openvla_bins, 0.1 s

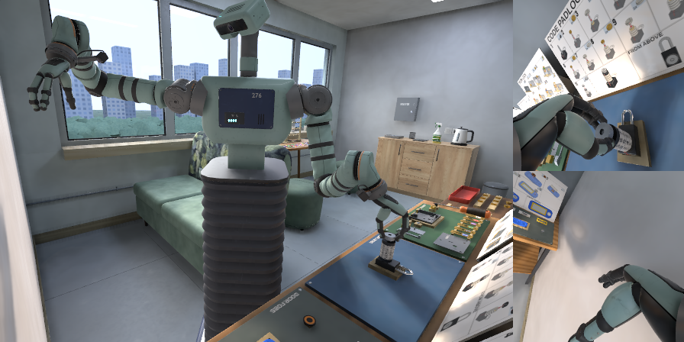R -473 -155 626, -3 97 25, -3 25 -97, 81, tips 13 -10 103, 18 89 104, 3 90 105. L 349 168 686, -3 97 25, -98 -8 17, 21, tips 13 -22 104, 20 -55 105, 5 -55 105. Base. Camera 421, 4 -97 -25

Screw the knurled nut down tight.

128 128 128 128 128 128 255 128 128 128 128 128 128 128 128 128 128 128 128 127 165 138 18 128 127 128 128 129 128 128 129 128 128 128 128
